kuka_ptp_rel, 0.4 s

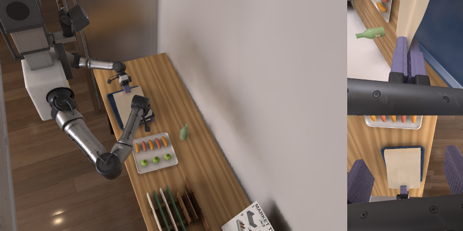R joints 68 74 -57 127 93 -98 133, 395 -347 1278, 5 7 -100, -99 -14 -6, 94. L joints 15 33 -33 103 84 -64 28, 433 106 1020, 3 -84 -54, -2 54 -84, 2. Torso joints 548. Base. Camera 137 -1236 2579, 26 54 -80, 93 -38 5

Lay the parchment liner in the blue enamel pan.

L: PTP_REL {A1 -3.42, A2 1.56, A3 2.35, A4 -9.38, A5 6.13, A6 0.07, A7 -14.08}
L: GRIP(0.3)
